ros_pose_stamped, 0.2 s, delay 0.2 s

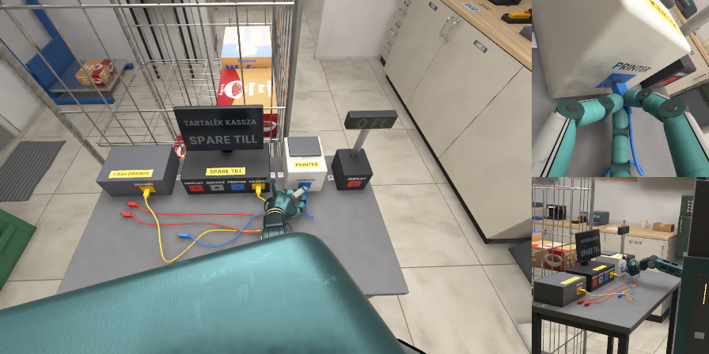R 279 438 49, 81 47 -35, 56 -79 24, 5, tips 0 -6 151, 11 7 153, -12 7 154. Base. Head 74 54. Camera 48 67 725, 16 56 -81, 96 -27 0
pose: {position: {x: 0.2794, y: 0.4375, z: 0.0494}, orientation: {x: -0.759, y: -0.313, z: -0.566, w: 0.076}}
gripper: {position: 0.0049}
thumb: {thumb_x: 0.0000, thumb_y: -0.0058, thumb_z: 0.1507}
index: {index_x: 0.0114, index_y: 0.0066, index_z: 0.1535}
middle: {middle_x: -0.0115, middle_y: 0.0066, middle_z: 0.1541}
base: {forward: 0.0000, left: 0.0000, turn_left: 0.000}
head: {pan: 1.299, tilt: 0.949}

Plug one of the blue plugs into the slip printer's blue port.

pose: {position: {x: 0.2820, y: 0.4461, z: 0.0443}, orientation: {x: -0.753, y: -0.302, z: -0.578, w: 0.092}}
gripper: {position: 0.0000}
thumb: {thumb_x: 0.0000, thumb_y: -0.0023, thumb_z: 0.1491}
index: {index_x: -0.0021, index_y: -0.0014, index_z: 0.1460}
middle: {middle_x: 0.0039, middle_y: -0.0018, middle_z: 0.1456}
base: {forward: -0.0001, left: 0.0000, turn_left: 0.000}
head: {pan: 1.297, tilt: 0.949}
